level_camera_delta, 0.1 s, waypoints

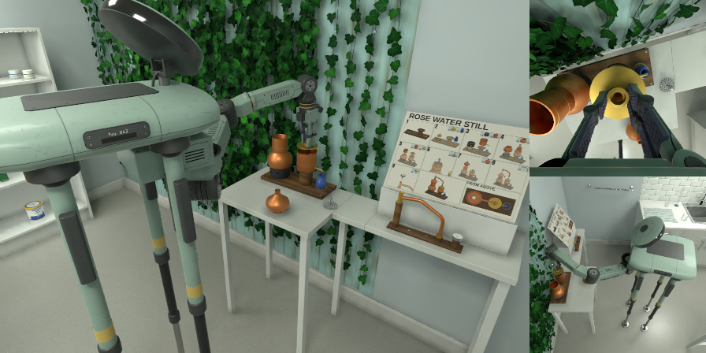R 177 498 1380, 5 100 4, 58 0 -81, 32. Base. Camera 724, -1 44 90, 100 2 0

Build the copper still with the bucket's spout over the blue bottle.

R500509500499499501492 B499500500
